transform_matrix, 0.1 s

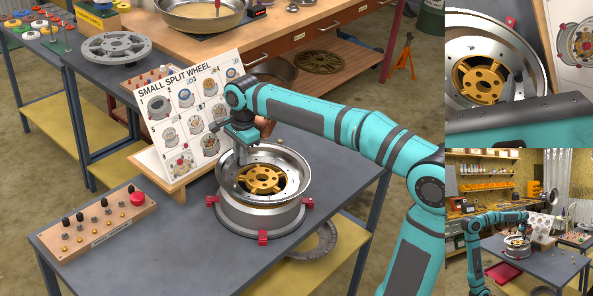R 579 158 105, 0 0 -100, 99 14 0, 17. Base. Camera -378 736 986, 70 -38 -60, -46 -89 2
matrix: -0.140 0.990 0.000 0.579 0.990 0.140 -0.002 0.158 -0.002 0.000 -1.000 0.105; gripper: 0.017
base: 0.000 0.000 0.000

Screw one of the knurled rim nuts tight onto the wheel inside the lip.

matrix: -0.122 0.993 0.000 0.579 0.993 0.122 -0.002 0.157 -0.002 0.000 -1.000 0.105; gripper: 0.009
